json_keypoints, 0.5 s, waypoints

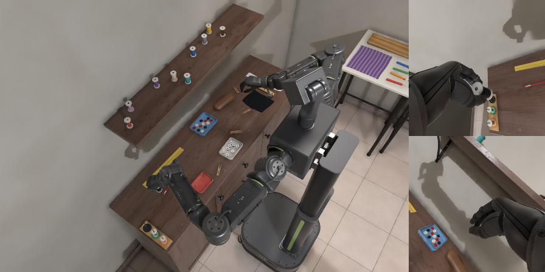R 452 -195 580, 47 17 -87, 82 30 50, 4, tips 12 31 105, 20 47 105, 5 48 105, -9 34 56, -18 33 50. L 472 468 555, 0 -1 -100, -88 -47 1, 21, tips 12 -21 104, 20 -55 105, 5 -55 105, -9 -35 47, -18 -35 43. Base. Camera -154 796 1903, 38 -41 -83, -80 -60 -7
{"right": {"points": [396.3, -214.9, 684.0, 442.4, -198.4, 573.8, 462.3, -191.2, 585.9], "thumb": [12.2, 31.0, 104.9], "index": [19.6, 47.5, 105.2], "middle": [5.4, 48.3, 105.3], "ring": [-8.5, 33.9, 55.7], "little": [-17.6, 32.6, 50.2]}, "left": {"points": [472.2, 469.1, 675.4, 453.8, 458.6, 555.5, 489.8, 478.0, 555.3], "thumb": [12.2, -21.5, 104.4], "index": [19.9, -55.1, 105.3], "middle": [5.0, -54.8, 105.2], "ring": [-8.7, -35.2, 47.0], "little": [-18.2, -35.3, 42.8]}, "base": [0.0, 0.0, 0.000]}

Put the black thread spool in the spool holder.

{"right": {"points": [396.4, -214.9, 683.9, 442.6, -198.5, 573.7, 462.5, -191.3, 585.8], "thumb": [12.7, 31.3, 104.3], "index": [20.4, 47.8, 105.9], "middle": [5.5, 48.2, 105.3], "ring": [-8.8, 33.8, 55.7], "little": [-17.3, 32.6, 50.2]}, "left": {"points": [505.4, 593.0, 495.8, 497.1, 582.4, 375.9, 512.7, 603.5, 375.8], "thumb": [14.2, -36.8, 99.8], "index": [18.5, -46.3, 102.7], "middle": [4.8, -47.3, 102.3], "ring": [-8.9, -35.4, 46.9], "little": [-17.9, -35.3, 42.7]}, "base": [-0.1, -0.1, 0.000]}
